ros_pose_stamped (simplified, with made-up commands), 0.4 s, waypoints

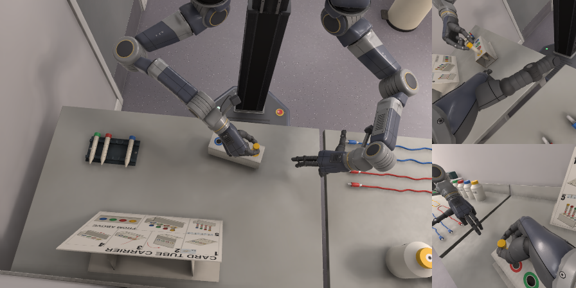R 466 -28 123, -21 68 -70, 96 28 -1, 7, tips 15 31 124, 15 63 125, 7 45 63, -10 43 56, -22 41 51. L 493 219 51, 2 7 -100, 24 97 7, 64, tips 123 -19 41, 21 -42 64, 4 -153 102, -16 -136 102, -17 -40 55. Base. Camera 913 -134 1156, -40 -2 -92, -8 100 1
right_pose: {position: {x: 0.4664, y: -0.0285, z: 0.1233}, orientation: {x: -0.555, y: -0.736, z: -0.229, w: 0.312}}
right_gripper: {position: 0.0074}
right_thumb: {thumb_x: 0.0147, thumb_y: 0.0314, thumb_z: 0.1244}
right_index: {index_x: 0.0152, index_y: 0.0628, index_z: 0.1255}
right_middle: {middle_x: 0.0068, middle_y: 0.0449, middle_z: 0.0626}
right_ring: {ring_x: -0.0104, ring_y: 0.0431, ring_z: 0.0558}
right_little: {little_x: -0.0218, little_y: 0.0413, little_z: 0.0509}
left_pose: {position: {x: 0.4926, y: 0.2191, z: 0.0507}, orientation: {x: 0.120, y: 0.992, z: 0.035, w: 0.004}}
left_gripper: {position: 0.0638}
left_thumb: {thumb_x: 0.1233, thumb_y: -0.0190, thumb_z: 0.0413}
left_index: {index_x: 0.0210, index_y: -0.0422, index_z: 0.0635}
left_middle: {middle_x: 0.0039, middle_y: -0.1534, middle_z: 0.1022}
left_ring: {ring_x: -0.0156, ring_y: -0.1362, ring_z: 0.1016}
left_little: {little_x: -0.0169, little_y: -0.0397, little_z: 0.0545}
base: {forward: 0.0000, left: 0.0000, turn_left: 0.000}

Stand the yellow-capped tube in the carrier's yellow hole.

right_pose: {position: {x: 0.4662, y: -0.0286, z: 0.1189}, orientation: {x: -0.555, y: -0.737, z: -0.229, w: 0.311}}
right_gripper: {position: 0.0000}
right_thumb: {thumb_x: 0.0157, thumb_y: 0.0384, thumb_z: 0.1224}
right_index: {index_x: 0.0162, index_y: 0.0548, index_z: 0.1235}
right_middle: {middle_x: 0.0067, middle_y: 0.0449, middle_z: 0.0626}
right_ring: {ring_x: -0.0102, ring_y: 0.0426, ring_z: 0.0559}
right_little: {little_x: -0.0213, little_y: 0.0413, little_z: 0.0509}
left_pose: {position: {x: 0.4927, y: 0.2193, z: 0.0508}, orientation: {x: 0.120, y: 0.992, z: 0.034, w: 0.004}}
left_gripper: {position: 0.0636}
left_thumb: {thumb_x: 0.1235, thumb_y: -0.0189, thumb_z: 0.0413}
left_index: {index_x: 0.0210, index_y: -0.0422, index_z: 0.0634}
left_middle: {middle_x: 0.0034, middle_y: -0.1538, middle_z: 0.1020}
left_ring: {ring_x: -0.0153, ring_y: -0.1366, ring_z: 0.1018}
left_little: {little_x: -0.0170, little_y: -0.0397, little_z: 0.0545}
